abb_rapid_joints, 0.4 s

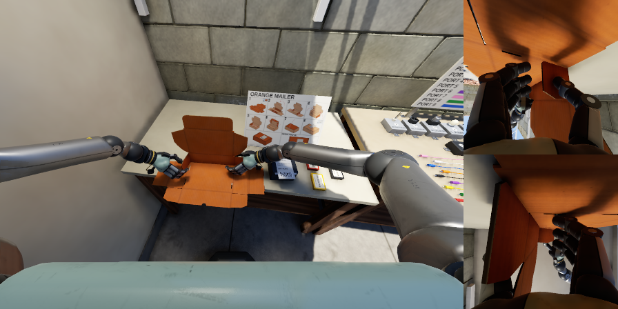R joints 66 35 -102 79 -16 22 -42, 583 4 838, 13 83 -54, -99 9 -9, 40, tips 0 -29 145, 23 27 146, 0 28 147, -23 28 146. L joints 84 59 -119 91 -25 23 -37, 552 246 850, 17 -63 -76, 96 26 0, 35, tips 0 30 143, 23 -24 145, 0 -23 145, -23 -23 145. Torso joints 774. Base. Head 0 52. Camera 128 2 1494, 62 0 -79, 0 -100 0
T_ROB_R: MoveAbsJ [65.5,34.6,-101.6,79.0,-16.0,21.7,-41.7], vmax, fine, tool0;
T_ROB_R: g_MoveTo 40.0;
T_ROB_R: Set_thumb [0.0,-29.5,145.0];
T_ROB_R: Set_index [23.0,27.2,146.1];
T_ROB_R: Set_middle [0.0,28.3,146.9];
T_ROB_R: Set_ring [-23.0,27.5,146.2];
T_ROB_L: MoveAbsJ [84.0,59.2,-119.0,91.1,-24.6,23.5,-37.3], vmax, fine, tool0;
T_ROB_L: g_MoveTo 35.5;
T_ROB_L: Set_thumb [0.0,30.1,143.3];
T_ROB_L: Set_index [23.0,-24.5,144.7];
T_ROB_L: Set_middle [0.0,-23.0,144.8];
T_ROB_L: Set_ring [-23.0,-23.0,144.8];
Set_torso [774.3];
Set_base [0.0,0.0,0.0];
Set_head [0.0,51.7];

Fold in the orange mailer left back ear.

T_ROB_R: MoveAbsJ [64.6,34.4,-102.4,78.2,-16.0,21.1,-42.6], vmax, fine, tool0;
T_ROB_R: g_MoveTo 25.4;
T_ROB_R: Set_thumb [0.0,-24.9,144.4];
T_ROB_R: Set_index [23.0,44.5,149.1];
T_ROB_R: Set_middle [0.0,28.5,146.4];
T_ROB_R: Set_ring [-23.0,27.8,146.2];
T_ROB_L: MoveAbsJ [78.3,58.4,-115.9,96.9,-14.8,13.2,-28.1], vmax, fine, tool0;
T_ROB_L: g_MoveTo 45.3;
T_ROB_L: Set_thumb [0.0,34.3,145.5];
T_ROB_L: Set_index [23.0,-30.1,146.4];
T_ROB_L: Set_middle [0.0,-29.6,146.4];
T_ROB_L: Set_ring [-23.0,-29.6,146.4];
Set_torso [773.5];
Set_base [0.1,-0.1,0.0];
